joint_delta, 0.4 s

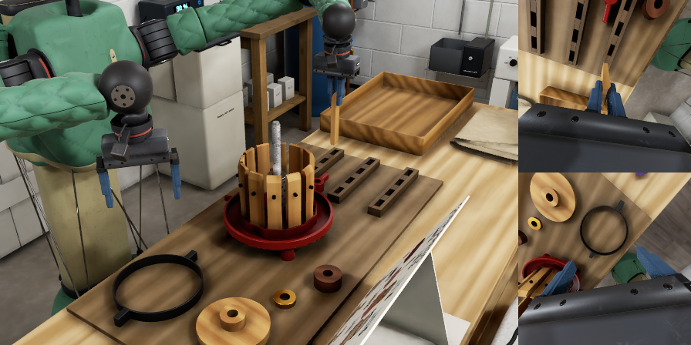R joints 107 55 -92 102 -79 99 -96, 767 -323 1096, 0 0 -100, -59 -81 0, 110. L joints 117 60 -107 110 104 -91 -28, 714 341 1056, 0 0 -100, -97 -24 0, 11. Torso joints 573. Camera 1529 -812 1629, -60 63 -49, 73 68 -3

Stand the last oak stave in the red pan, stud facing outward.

L527424492452541502899489
